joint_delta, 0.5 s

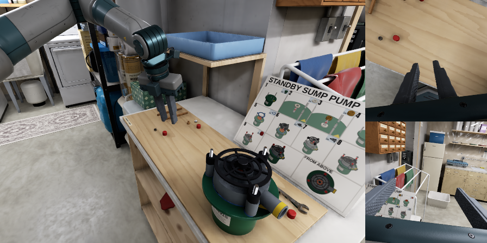R joints 45 74 9 142 -116 72 47, 520 -382 536, 98 19 -7, 19 -98 -3, 128. L joints 117 42 -118 123 -92 75 109, 553 228 170, 21 11 -97, 50 -87 1, 30. Torso joints 661. Base. Camera 298 -293 491, 44 74 -50, 86 -52 -1

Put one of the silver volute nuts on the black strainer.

R501501499500500500501500 L446623462382547492569500 B500500500
